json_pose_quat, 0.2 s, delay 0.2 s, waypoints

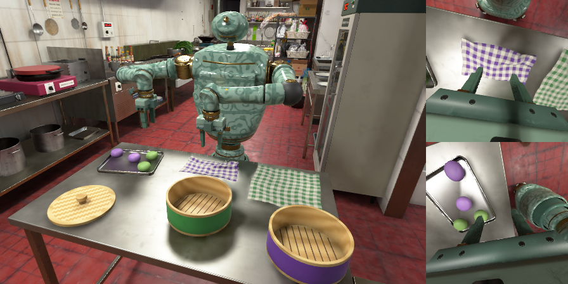R 387 -303 146, -1 0 -100, -100 1 1, 60. L 448 14 106, -2 0 -100, 5 100 0, 60. Base. Camera 1354 280 554, -87 -25 -42, -28 96 1
{"right": {"position": [0.387, -0.303, 0.146], "rotation": [0.002, 0.703, -0.711, -0.003], "gripper": 0.060}, "left": {"position": [0.448, 0.014, 0.106], "rotation": [0.008, -0.023, -1.000, -0.001], "gripper": 0.060}, "base": [0.000, 0.000, 0.000]}

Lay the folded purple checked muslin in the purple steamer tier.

{"right": {"position": [0.386, -0.302, 0.145], "rotation": [0.000, 0.703, -0.712, -0.001]}, "left": {"position": [0.460, 0.018, 0.091], "rotation": [0.007, -0.028, -1.000, 0.000]}, "base": [-0.001, 0.000, 0.001]}
